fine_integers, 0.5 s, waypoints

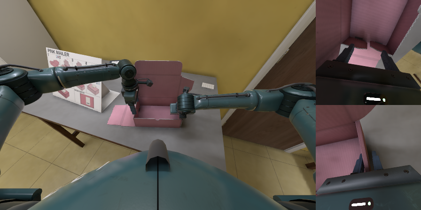R 473 -123 876, 49 -10 -86, -4 -100 9, 23. L 478 119 923, 0 0 -100, -100 1 0, 80. Base. Head 0 48. Camera 105 0 1339, 67 0 -74, 0 -100 0
47274,-12319,87610,29441,-284,7792,2257,47834,11865,92344,-22070,22356,-98,7968,0,0,0,0,8362

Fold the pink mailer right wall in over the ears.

47486,-12865,86333,28780,-184,7901,2147,47874,12031,90979,-22248,22250,-22,8000,3,12,0,-3,8361
